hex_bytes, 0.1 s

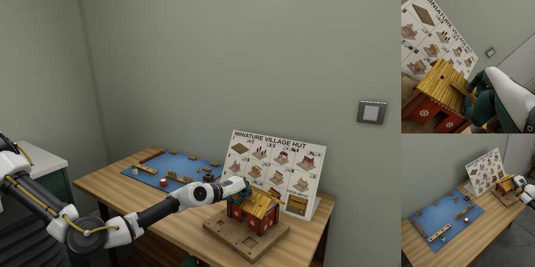R 137 519 764, 60 77 21, 62 -62 49, 2, tips 17 33 107, 18 57 108, 6 44 67, -10 41 60, -22 40 54. Base. Camera 665, -2 33 94, 100 5 0

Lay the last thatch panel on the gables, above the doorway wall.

7FE800809800800800FFF800800800800800800800800800800800800800800800800800800
